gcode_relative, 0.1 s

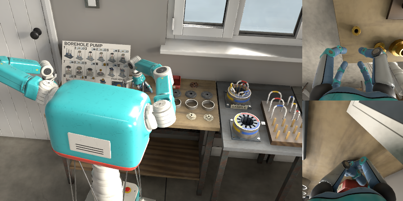R 573 -26 6, 11 -13 -99, 99 -7 12, 32, tips 0 26 78, -15 0 90, 0 71 124, -71 0 124. L 287 418 60, -1 0 -100, 79 -62 0, 42, tips 0 28 123, 27 0 123, 0 -28 123, -27 0 123. Camera -933 -469 1247, 74 18 -65, 25 -97 2

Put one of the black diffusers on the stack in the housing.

T1 G91 G1 X0.0 Y0.0 Z0.0 A0.0 B0.0 C0.0 S27.9
T1 M100 (middle) 0.0 -9.7 2.2
T1 M100 (ring) 8.5 0.0 2.2
T2 G91 G1 X0.0 Y0.0 Z0.0 A0.0 B0.0 C0.0 S42.4
